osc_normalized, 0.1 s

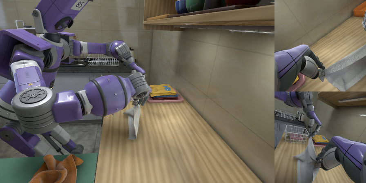R 497 -153 199, -11 39 -91, 48 83 30, 0, tips 17 38 125, 22 53 126, 4 49 125, -13 47 122. L 508 55 200, -6 -11 -99, -99 10 5, 0, tips 15 -39 125, 22 -52 126, 1 -50 125, -13 -47 122. Base. Camera 449 -821 528, 6 92 -38, 100 -5 4

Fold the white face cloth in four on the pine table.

[0.052, -0.003, -0.043, 0.003, 0.012, -0.006, 1.00, 0.000, 0.000, 0.000, 0.000, 0.000, 0.000, 0.000, 0.000, 0.000, 0.000, 0.000, 0.000, 0.054, -0.001, -0.038, 0.000, 0.000, 0.000, 1.00, 0.000, 0.000, 0.000, 0.000, 0.000, 0.000, 0.000, 0.000, 0.000, 0.000, 0.000, 0.000, 0.000, 0.000, 0.000]
